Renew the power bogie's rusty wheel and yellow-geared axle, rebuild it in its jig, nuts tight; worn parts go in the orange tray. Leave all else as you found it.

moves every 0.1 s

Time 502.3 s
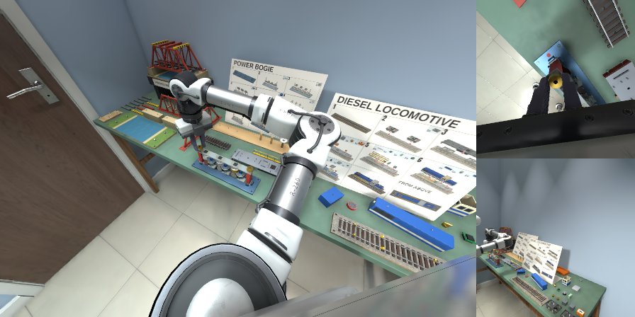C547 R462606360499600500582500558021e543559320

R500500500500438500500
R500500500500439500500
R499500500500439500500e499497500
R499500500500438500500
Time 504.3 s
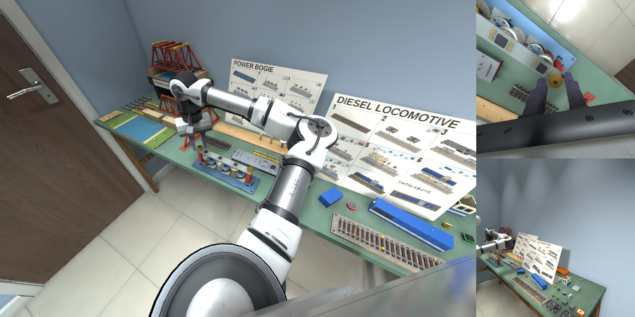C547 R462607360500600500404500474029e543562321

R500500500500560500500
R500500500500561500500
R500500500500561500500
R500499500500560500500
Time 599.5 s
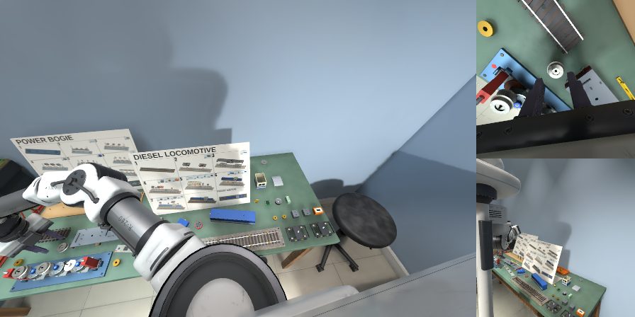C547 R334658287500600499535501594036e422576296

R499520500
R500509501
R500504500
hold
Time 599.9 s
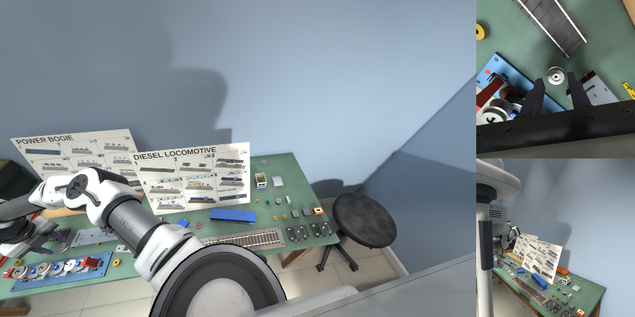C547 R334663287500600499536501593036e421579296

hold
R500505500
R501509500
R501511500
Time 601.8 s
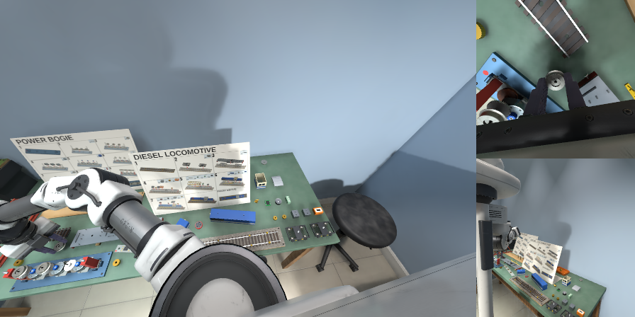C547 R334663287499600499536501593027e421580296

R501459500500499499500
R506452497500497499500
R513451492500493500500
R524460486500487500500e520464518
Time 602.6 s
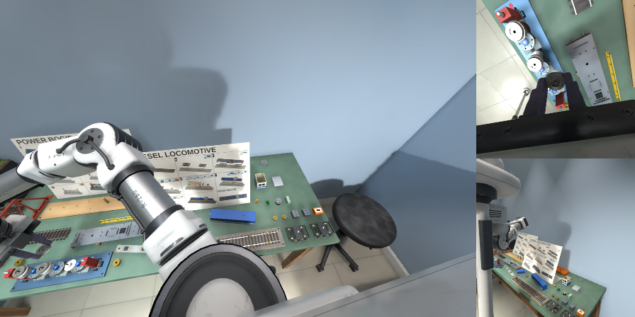C547 R351639278500600500504501600027e434558307

R525505484500486499500
R524509486500487499500
R521513488499488500500
R514517492499492500500
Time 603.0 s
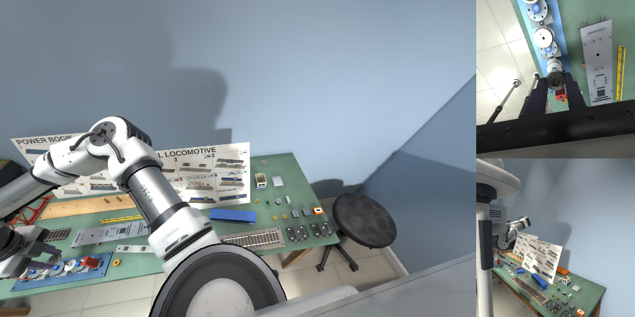C547 R361643272500600499486501599027e438557311

R506517496
R501511499500499500500
hold
hold
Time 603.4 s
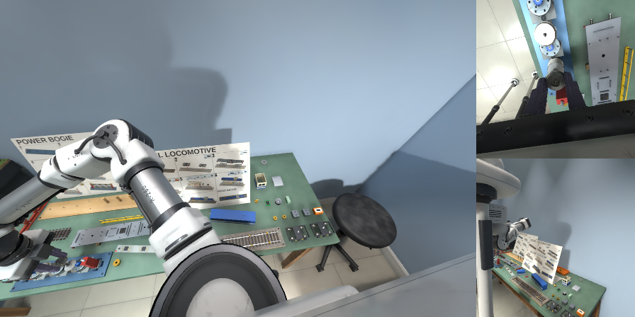C547 R361647272500600499484501599027e438559312

hold
hold
R500501500
R500503500
R500505500
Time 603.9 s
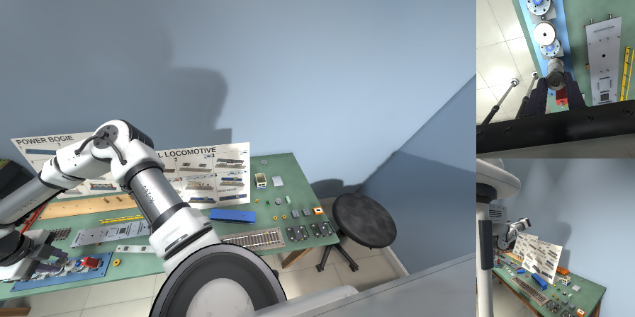C547 R361647272500600499485501599027e438559312

R500505500
R500506500
R500506500
R500506500
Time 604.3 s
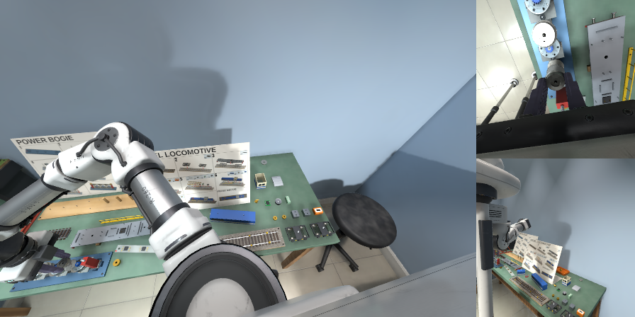C547 R361650271500600499485501599027e438561312

R500505500
R500505500
R500506500
R500506500
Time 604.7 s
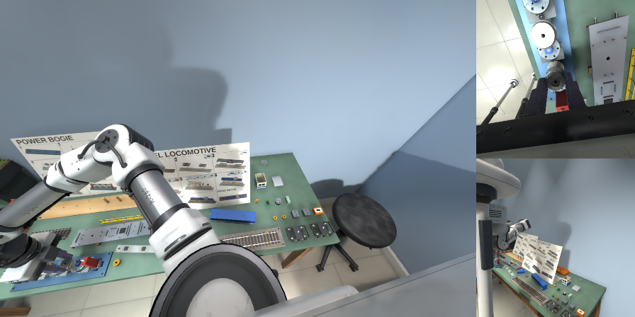C547 R361652272500600499485501599027e437562312

hold
R500501500
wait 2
R500501500500500500510
R500501500500500500509
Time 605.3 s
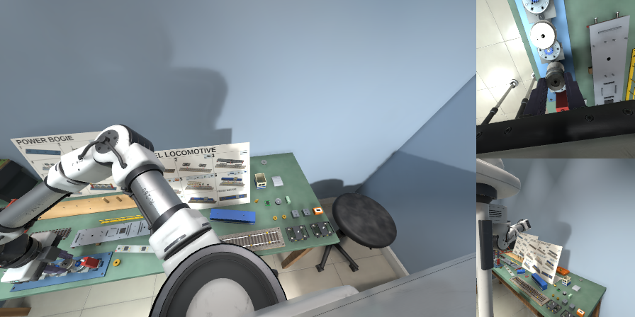C547 R361653272500600499485501599027e437562312

hold
hold
hold
hold
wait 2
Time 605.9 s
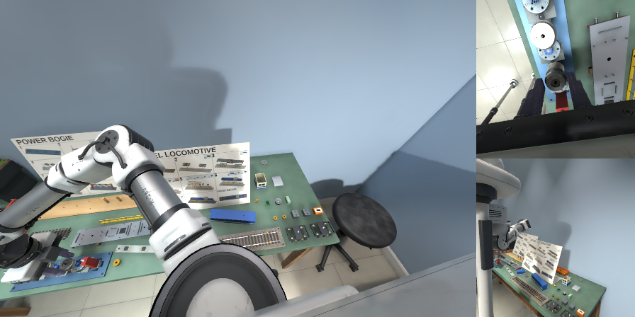C547 R361653272500600499485501599036e437563312

R500495500
R498489499
R492487499
R485489498500500500509
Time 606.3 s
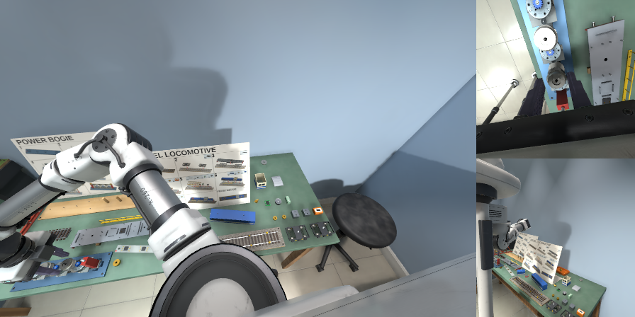C547 R359649271500600499485501599036e437561311

R481493497
R478497496
R470499495
R464500494
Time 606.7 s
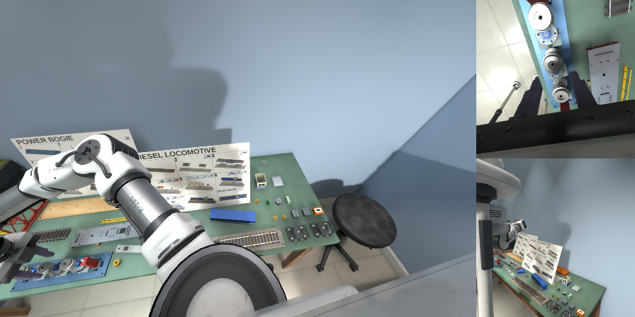C547 R350647270500600499485501599045e430564305

R463500494
R467502495
R474508496
R482516497
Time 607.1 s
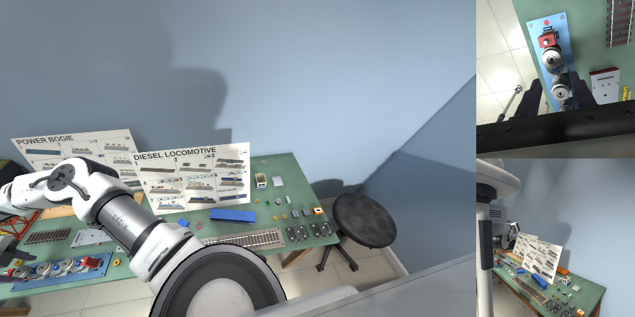C547 R336650267501600499485501599045e421570295

R490518499
R497516500
R500509500
hold
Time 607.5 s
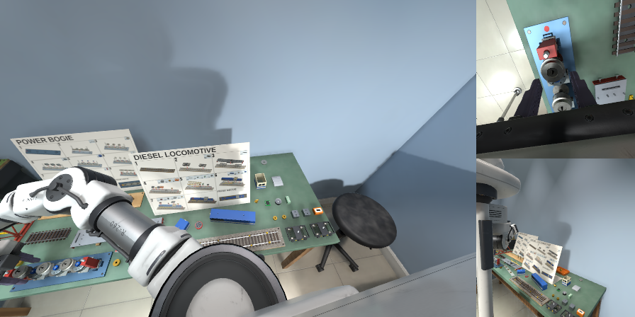C547 R334655267500600499485501599045e419574292

hold
R500506501
R500512501
R500514500
R500511500
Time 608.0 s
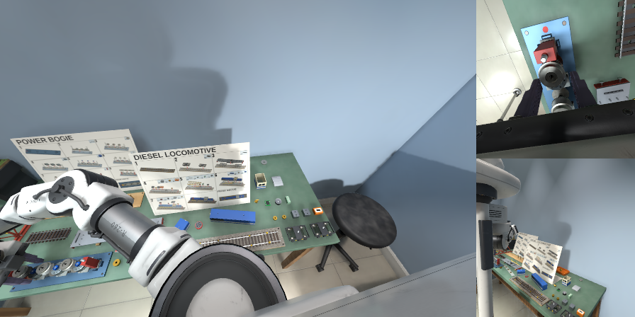C547 R334659267500600499485501599045e419576291

R500507500
hold
hold
R500499500501500500460
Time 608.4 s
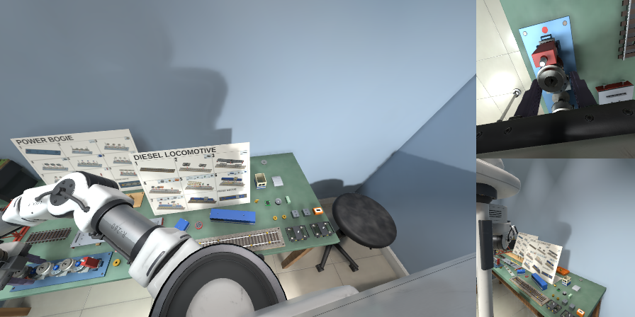C547 R334661267500600499485501599045e418577291

R500499500500500500460
R500500500500500500460
hold
R500500500500500500460
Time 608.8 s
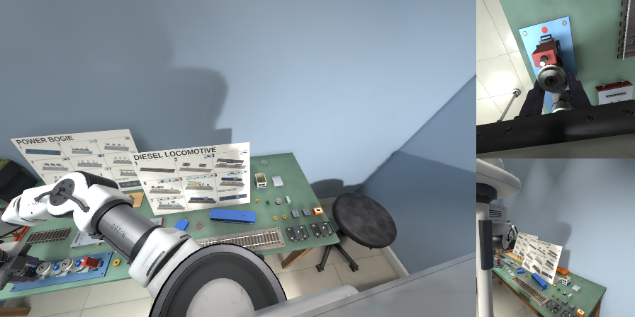C547 R334661267500600500485500599035e418577291

hold
hold
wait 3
R500494500
R500487500
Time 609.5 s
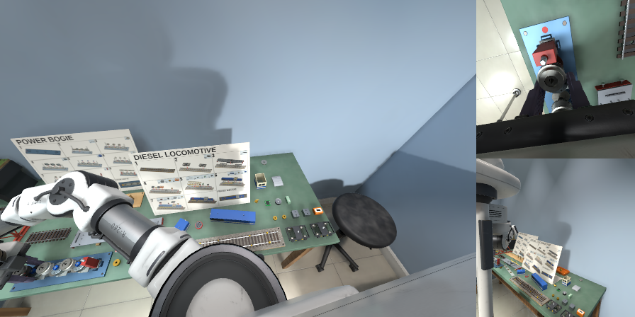C547 R334659267500600500485500599034e418577291

R501480500
R501477500
R500471500
R500468501
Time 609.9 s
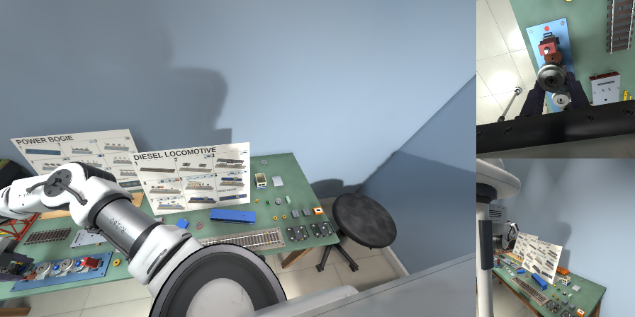C547 R335649267500600500485500599034e420571293

R501472509
R501480517
R501489526
R502496530
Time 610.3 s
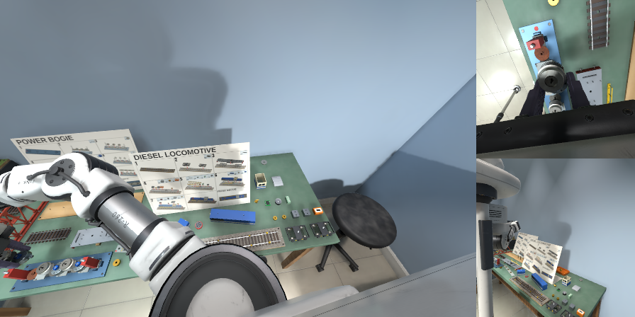C547 R335641275500600500485500599034e422567295

R502502530
R502507528
R501515520
R500523512
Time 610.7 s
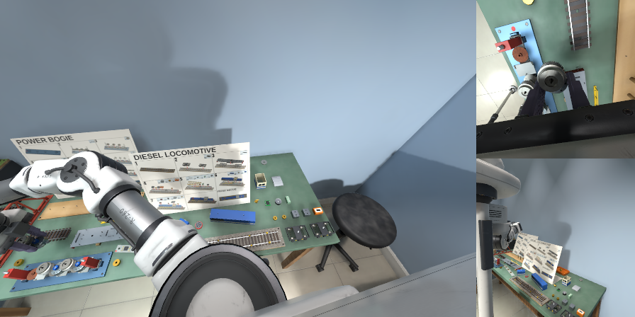C547 R335646286500600500485500599034e424569299

R500531505
R500536501
R500535500
R500530500
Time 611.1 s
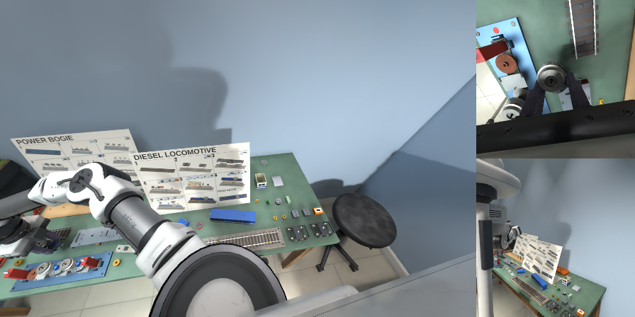C547 R336660286500600500485500599034e423577298

R500522500
R499516500
R500512500
R500511499
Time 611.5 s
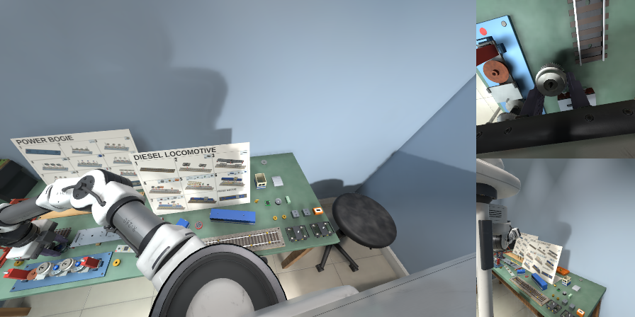C547 R336667286500600500485500599034e422582297

R500507500
hold
hold
hold
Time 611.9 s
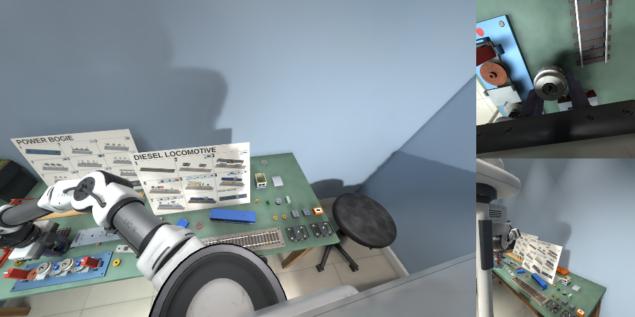C547 R335668286500600500485500599034e422583296

R500501500500500500510
hold
hold
hold
R500500500
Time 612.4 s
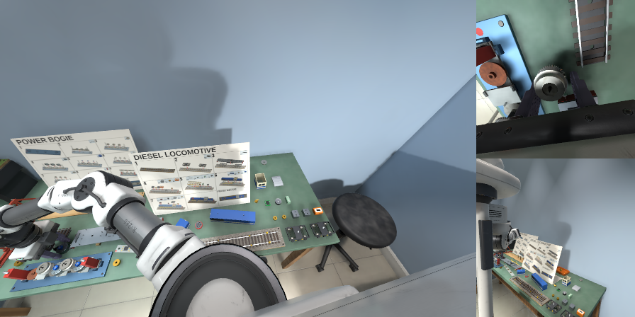C547 R335669286500600500485500599044e422583296

hold
hold
hold
R500493501
R500485500
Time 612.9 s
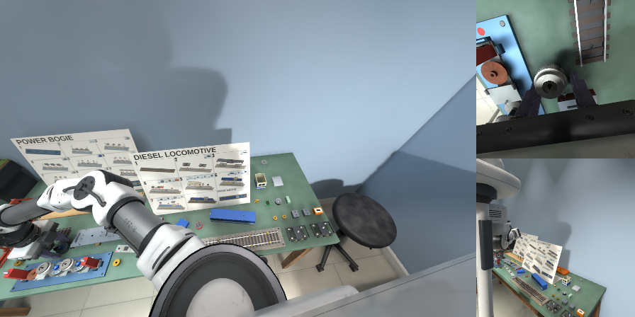C547 R335666286500600500485500599044e422583296

R500474500
R500466499e504478504
R499463499e502477502
R499467495e502480500
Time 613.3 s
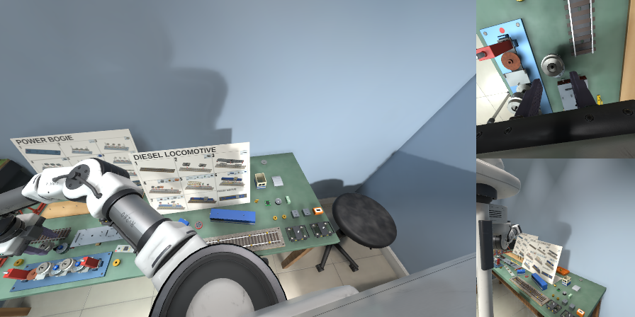C547 R335653286500600500485500599044e423574298

R496477487
R493487478
R490494471
R490499468
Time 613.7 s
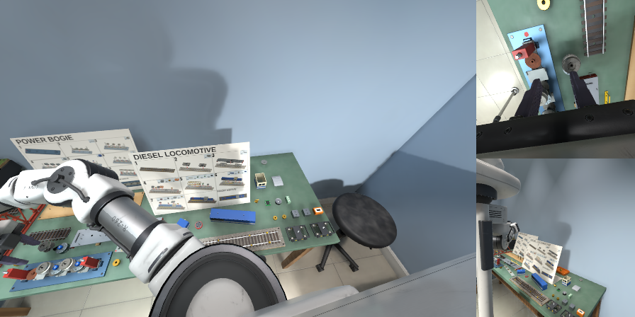C547 R333647278500600500485500599044e420571294

R490504469
R491510474
R494518484
R497524492
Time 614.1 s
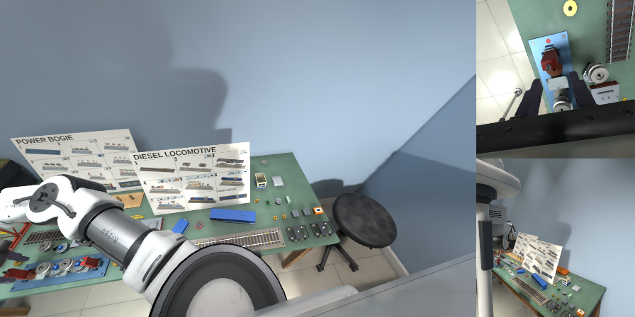C547 R329651267500600500484500599044e416574287

R499524497
R500519499
R500511499
hold
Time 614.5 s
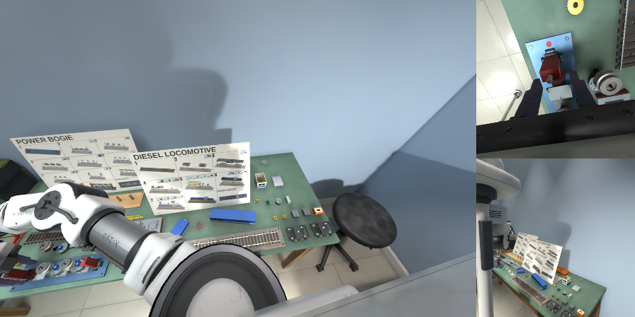C547 R329659266500600500485500599044e415578285

R500500500
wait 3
R500506500
R500512500500500501500
R500514500
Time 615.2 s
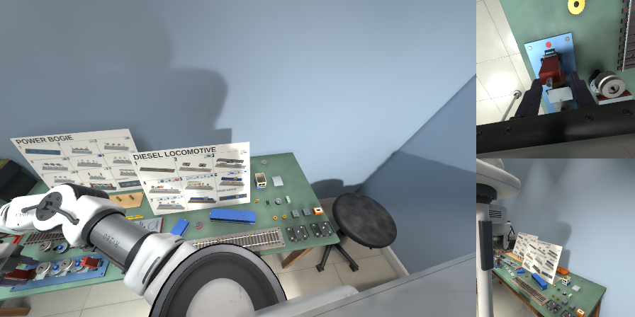C547 R329662266500600500485500599044e415580285

R500512501
R500507500
hold
hold
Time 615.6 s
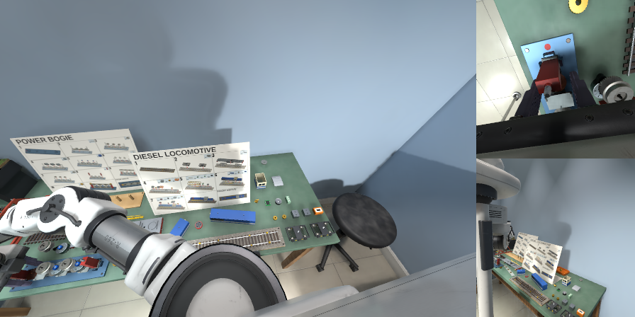C547 R329665266499600500485500599044e415581285

R500500500500500500460
R500500500500500500460
R500500500500500500460
hold
R500500500500500500466
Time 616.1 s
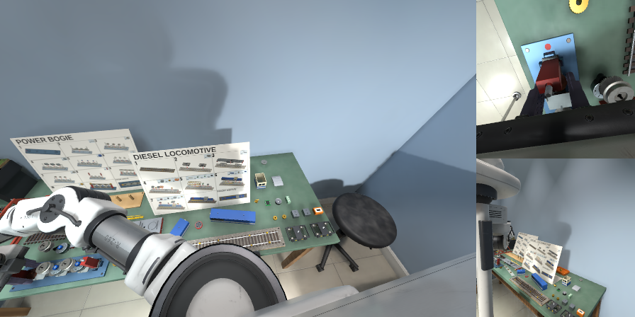C547 R329665266499600500484500599033e415581285

hold
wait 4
R500493500
R500485500
R500472500
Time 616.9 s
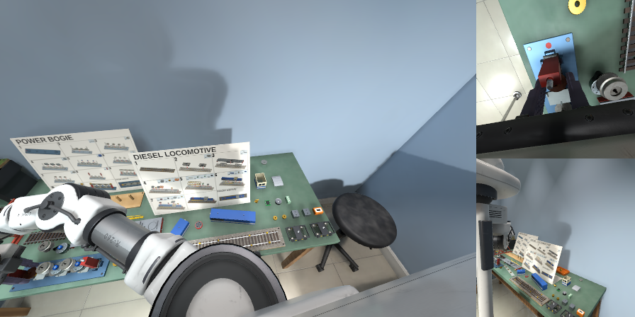C547 R329661266499600500485500599033e415580286

R500462501
R500453501
R501449501
R507451504
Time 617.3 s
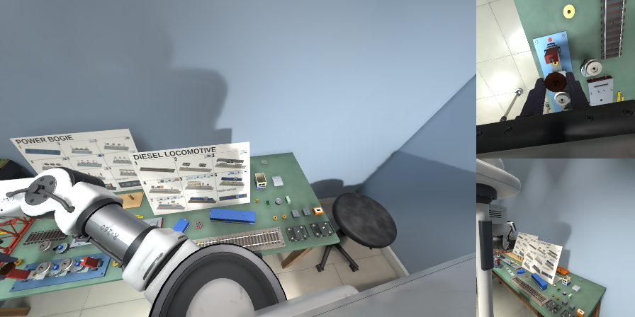C547 R329641267499600500484500599033e417570288

R515457509
R523466516500501501500
R530472519
R536476523499500502500e535472535
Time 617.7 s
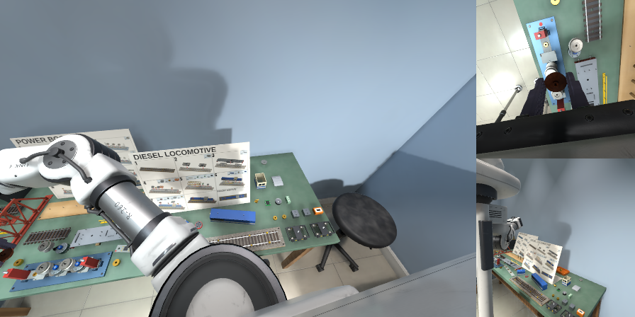C547 R340627273497600500485500599033e426558298

R540478526499500502500
R542479528500501502500
R543480528500501502500e545486533
R543479528e547496533
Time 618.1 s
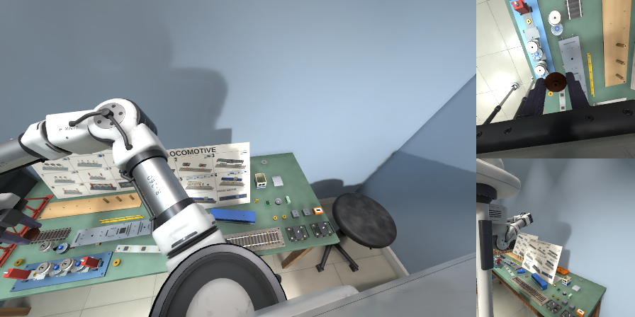C547 R355619284493600500486499599033e444548313

R544479528499500501500e549505533
R543478528499500502500e550503528
R543478528499501502500e551498522
R543478529500501502500e551504520
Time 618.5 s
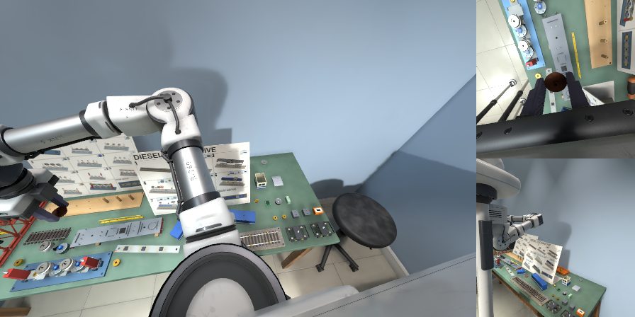C547 R373609296490600499487500599033e465548325

R543479529500500502500e551506517
R543479529499500502500
R544478528499501502500
R544479528500501502500
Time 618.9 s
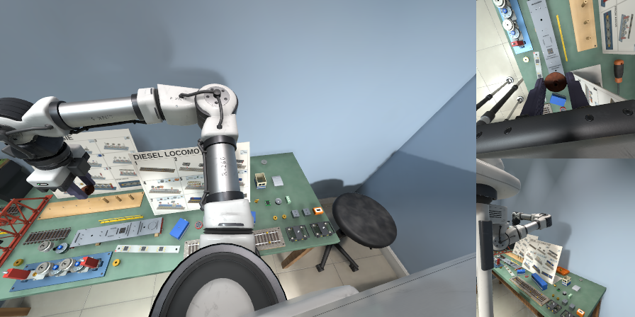C547 R394599309486599499488499599033e487549330

R543481529500500502500
R543483530499500502500
R544485531499501502500
R544488531499501502500
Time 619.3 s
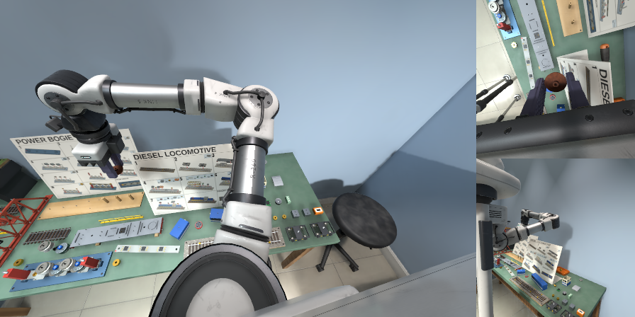C547 R412592322482598498488500599033e509549330

R544490532500500502500
R545493532500500502500
R545495533500501503500
R544496533499501503500e541509486
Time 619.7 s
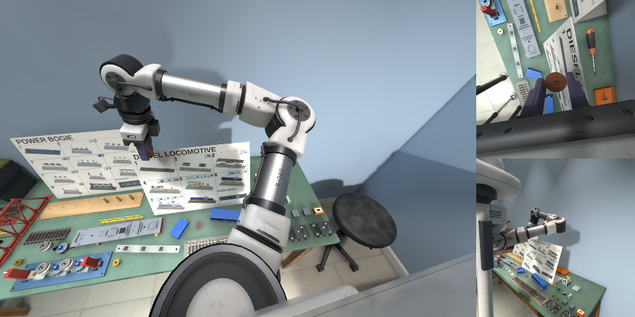C547 R431589336478597498489499599033e529554326

R544498533499501502500e537508485
R544499534500501502500e533510485
R544499534500501502500
R544499534500500502500
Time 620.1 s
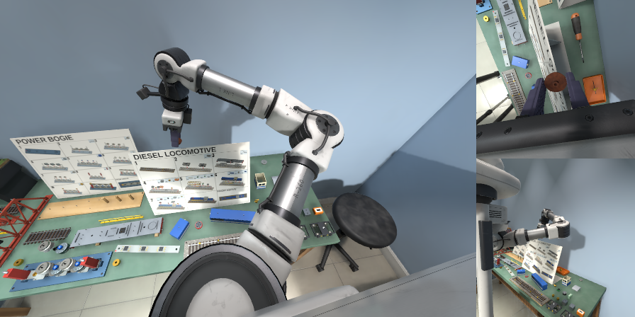C547 R450588350475597498490500600033e543558319

R544500534500500503500
R544500534500501503500
R544500534500501502500
R544500534500501502500
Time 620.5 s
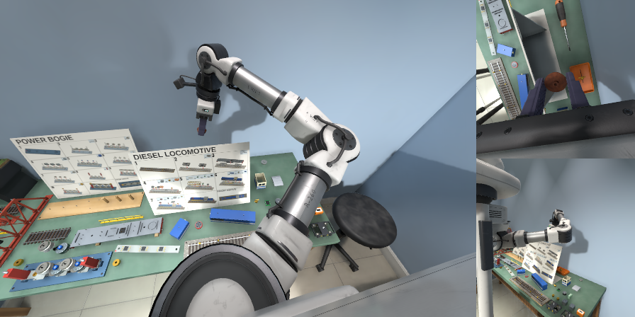C547 R468588365471596498491500600033e552563314

R544501533499500502500
R543502533499500503500
R541506532500501502500
R536518528500501502500
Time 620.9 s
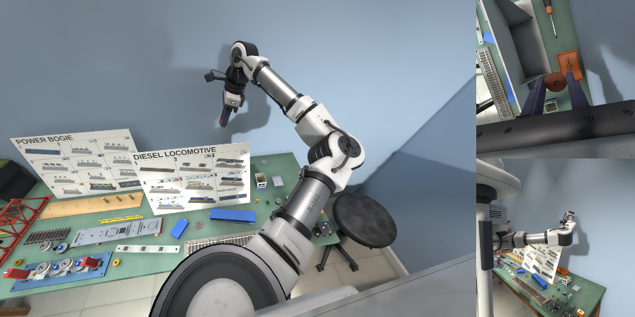C547 R486590379467594497492500600033e556567312

R530530523
R521540516500500501500
R513545510
R506546506
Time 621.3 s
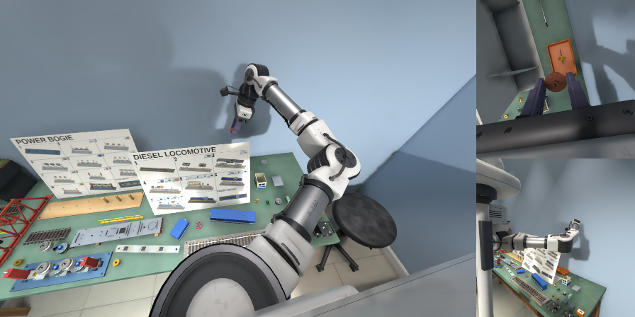C547 R494608385466594496491501600033e558575311

R503545503
R501545501
R500545500
R500545499
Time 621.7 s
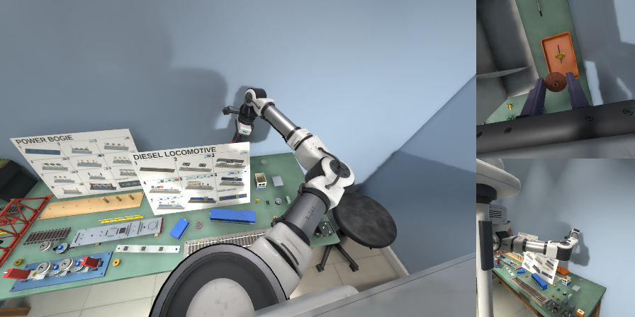C547 R495627385466594496491501600033e559585310

R500545500
R500545500
R500545500
R501545500
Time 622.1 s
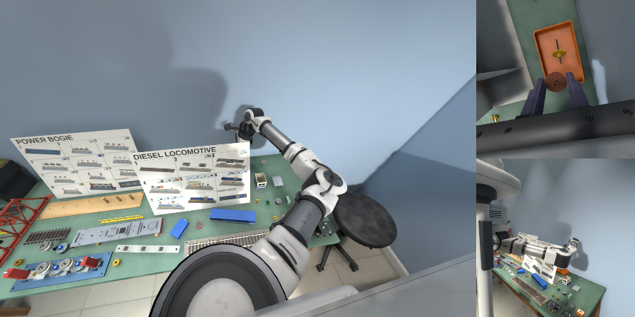C547 R495646385466594496491501600033e559595308

R501542500
R500533500
R500523500
R500512500
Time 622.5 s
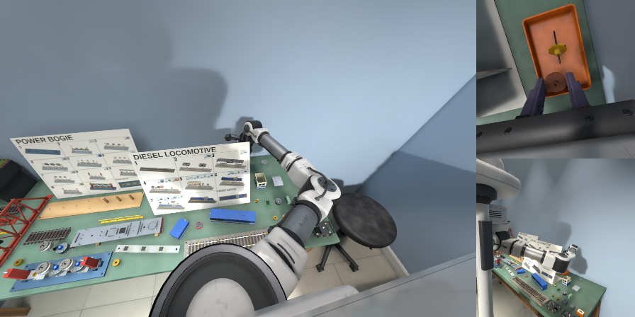C547 R495659385466594496491501600033e558602307

hold
hold
hold
R498503504500500501500
R495507507
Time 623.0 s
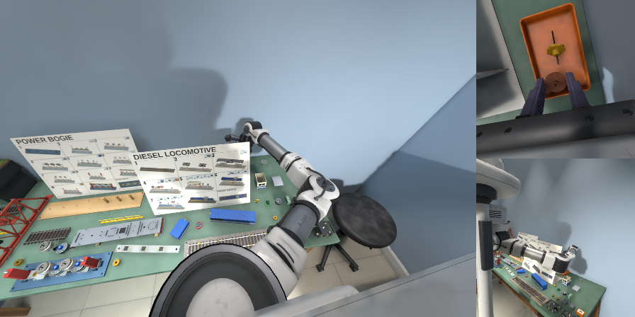C547 R494660386465594497491501600033e557602308

R495511507
R497513505501500500500
R499512502
R500510500
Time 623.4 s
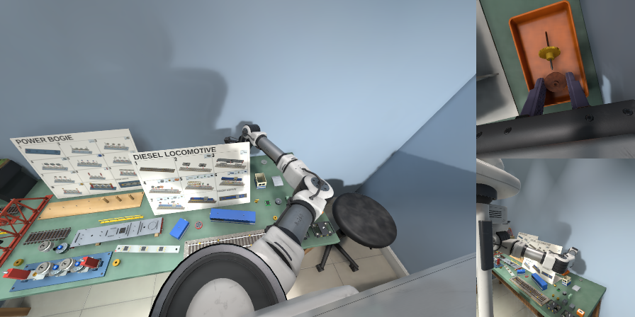C547 R493665388465594497491500600033e555605309

R500506500
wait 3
R500500500500500500510
R500500500500500500509
hold
